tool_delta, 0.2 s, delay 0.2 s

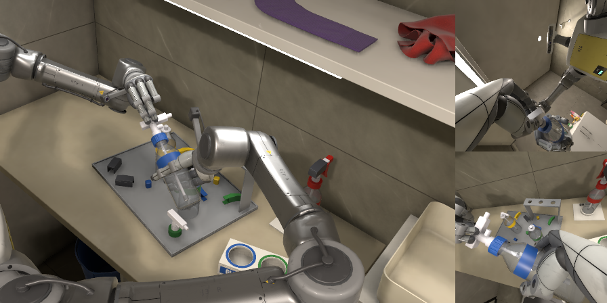R -64 723 790, -80 60 11, 52 58 62, 33, tips 13 17 134, 25 70 136, 6 61 135, -11 63 131. L -112 648 893, 49 39 -78, 4 89 46, 10, tips 16 -37 134, 25 -63 135, 8 -64 135, -11 -47 60. Base. Camera 976, 6 63 78, 99 -10 0

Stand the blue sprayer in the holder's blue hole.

R500500500500500500481t502523496i498488496m500494498r500496500 L500500500500500500490t496471487i498517493m498515492r500501500 B500500500
